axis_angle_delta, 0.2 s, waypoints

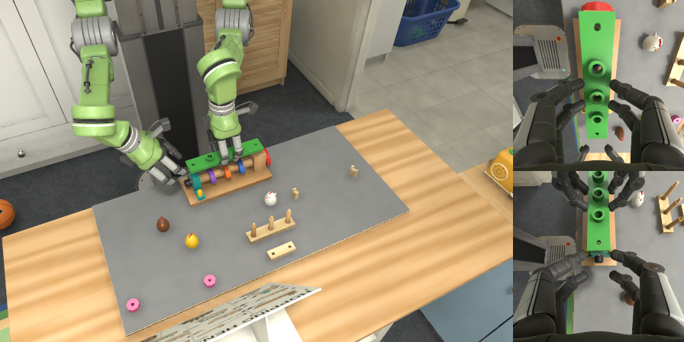R 451 -131 127, -1 56 -83, 100 2 0, 34, tips 18 -25 146, 18 25 146, -18 25 146, -18 -25 146. L 453 0 121, 1 1 -100, 100 -1 1, 34, tips 18 23 146, 18 -28 146, -18 -27 146, -18 23 146. Base. Camera 1131 -249 869, -59 30 -75, 43 90 2

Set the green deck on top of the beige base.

right gripper: 3.4; thumb: 0.0 0.0 0.0; index: 0.0 0.0 0.0; middle: 0.0 0.0 0.0; ring: 0.0 0.0 0.0
left position: 0.0 -0.1 -0.8; rotation: -0.80 -0.58 -0.15 0.1; gripper: 2.0; thumb: 0.0 -1.4 -0.5; index: 0.0 2.0 -0.6; middle: 0.0 2.0 -0.6; ring: 0.0 -2.1 -0.8
base: 0.0 0.0 0.0
